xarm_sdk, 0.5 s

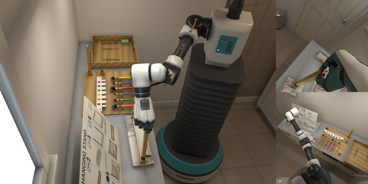R 663 -306 269, 1 1 -100, 92 39 2, 3, tips 16 35 124, 16 61 125, 7 45 63, -10 42 56, -22 42 51. Base. Camera 1264 -243 1016, -72 -13 -68, -23 97 6
arm.set_servo_cartesian([662.6, -306.0, 268.6, 179.0, -0.3, 112.8])
arm.set_gripper_position(28)
arm.move_thumb(15.8, 34.6, 123.8)
arm.move_index(16.2, 60.8, 124.9)
arm.move_middle(6.5, 44.7, 62.9)
arm.move_ring(-10.0, 42.1, 56.2)
arm.move_little(-21.9, 41.5, 51.0)
base.move(0.0, 0.0, 0.0)

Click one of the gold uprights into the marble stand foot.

arm.set_servo_cartesian([660.5, -305.9, 256.9, 179.1, -0.4, 112.9])
arm.set_gripper_position(0)
arm.move_thumb(17.1, 44.7, 120.7)
arm.move_index(17.4, 50.7, 121.4)
arm.move_middle(6.5, 44.7, 62.8)
arm.move_ring(-10.5, 41.5, 56.7)
arm.move_little(-21.3, 40.8, 50.9)
base.move(0.1, 0.1, 0.0)
